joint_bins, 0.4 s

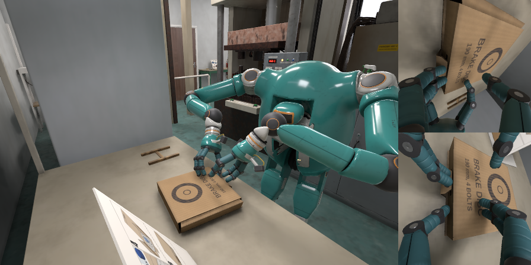R joints 57 64 -56 125 -138 53 -93, 489 -113 38, 56 42 -71, 83 -25 50, 56, tips 0 -36 146, 12 34 146, -12 40 147. L joints 65 32 -48 110 -136 74 66, 504 -48 71, 46 -48 -75, 84 -3 53, 66, tips 0 42 145, 12 -42 147, -12 -41 147. Torso joints 467. Base. Camera 932 314 447, -63 -68 -37, -72 69 -3

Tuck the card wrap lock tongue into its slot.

128 128 128 128 128 128 128 84 128 128 128 128 128 128 128 128 128 128 127 127 125 127 126 127 132 128 128 128 128 128 128 128 128 128 128 128 128 128
